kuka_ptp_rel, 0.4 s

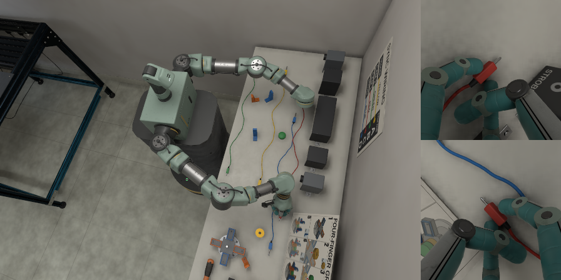R joints 92 35 -110 68 -141 109 90, 607 -402 22, 1 -50 -87, -2 87 -50, 28, tips 0 28 102, 16 9 147, -17 10 147. L joints 88 10 -110 43 -143 113 85, 663 272 21, 3 57 -82, 3 82 57, 29, tips 0 -29 102, 17 -9 147, -17 -9 147. Torso joints 280. Base. Camera 563 -563 1437, -24 32 -91, 96 19 -19

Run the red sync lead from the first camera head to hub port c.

R: PTP_REL {A1 -0.88, A2 -1.41, A3 0.14, A4 -3.10, A5 0.30, A6 0.05, A7 0.07}
L: PTP_REL {A1 -0.38, A2 -0.22, A3 0.07, A4 -0.67, A5 0.02, A6 -0.39, A7 -0.07}
L: GRIP(28.9)
L: SET_index({index_x -0.6, index_y 0.1, index_z -1.1})
L: SET_middle({middle_x 0.6, middle_y 0.0, middle_z -1.1})
